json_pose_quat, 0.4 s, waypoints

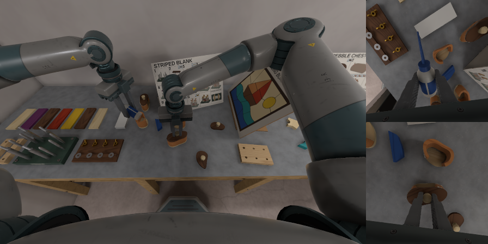R 453 30 81, 0 0 -100, 8 -100 0, 20. L 506 239 178, 0 0 -100, 93 -38 0, 37. Base. Head 0 52. Camera 131 2 579, 62 0 -79, 0 -100 0
{"right": {"position": [0.453, 0.030, 0.081], "rotation": [0.001, 0.999, 0.039, 0.002], "gripper": 0.020}, "left": {"position": [0.506, 0.239, 0.178], "rotation": [0.000, 0.831, 0.557, -0.003], "gripper": 0.037}, "base": [0.000, 0.000, 0.000], "head": [0.000, 0.902]}

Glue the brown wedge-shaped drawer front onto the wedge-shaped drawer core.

{"right": {"rotation": [0.003, 0.999, 0.038, 0.001], "gripper": 0.032}, "left": {"gripper": 0.027}}
